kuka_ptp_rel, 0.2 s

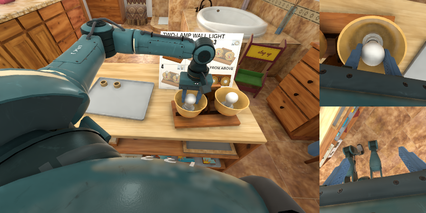R joints 110 52 -84 124 -68 100 -105, 340 -181 284, 0 0 -100, 0 -100 0, 110. L joints 90 42 -94 101 88 -86 -90, 463 174 124, 0 1 -100, -50 87 0, 45. Torso joints 343. Base. Head 38 49. Camera 91 47 508, 52 40 -75, 61 -79 0

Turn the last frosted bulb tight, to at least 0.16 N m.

L: PTP_REL {A1 -0.03, A2 0.01, A3 0.06, A4 0.05, A5 -0.03, A6 -0.04, A7 0.05}
L: GRIP(41.6)
